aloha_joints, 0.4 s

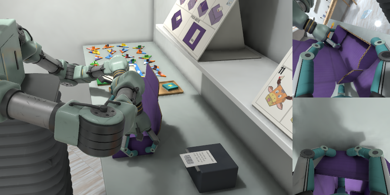R joints 82 31 -92 110 -139 102 77, 487 -114 775, 16 0 -99, -87 48 -14, 34, tips 0 -23 133, 21 11 134, -24 14 132. L joints 31 37 -30 107 -98 78 165, 448 65 841, 1 -94 -34, -87 15 -47, 141, tips 0 86 143, 51 -30 152, -79 -45 140. Torso joints 256. Base. Camera 381 -949 1386, 13 89 -44, 99 -14 1
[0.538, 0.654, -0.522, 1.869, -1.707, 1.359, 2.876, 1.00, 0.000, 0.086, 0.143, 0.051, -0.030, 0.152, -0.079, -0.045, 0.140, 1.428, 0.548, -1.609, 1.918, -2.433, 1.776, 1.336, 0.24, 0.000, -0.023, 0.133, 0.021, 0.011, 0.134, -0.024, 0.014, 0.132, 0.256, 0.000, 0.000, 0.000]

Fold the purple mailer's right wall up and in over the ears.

[0.541, 0.654, -0.524, 1.868, -1.706, 1.362, 2.872, 0.89, 0.000, 0.085, 0.143, 0.052, -0.030, 0.152, -0.073, -0.040, 0.143, 1.427, 0.548, -1.616, 1.899, -2.421, 1.779, 1.317, 0.22, 0.000, -0.026, 0.132, 0.014, 0.008, 0.133, -0.024, 0.014, 0.133, 0.255, 0.000, 0.000, 0.000]
